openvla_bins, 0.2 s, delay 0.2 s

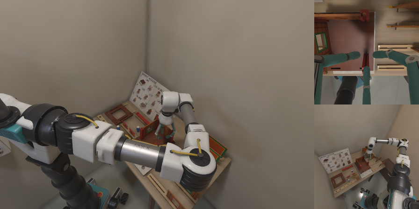R 37 185 952, -7 71 70, 20 70 -69, 31, tips 0 -22 199, 19 11 199, -19 11 199. Base. Camera 1037, 7 -72 -69

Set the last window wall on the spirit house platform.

147 156 114 127 152 151 45 128 128 128 128 128 128 128 128 128 128 128 128
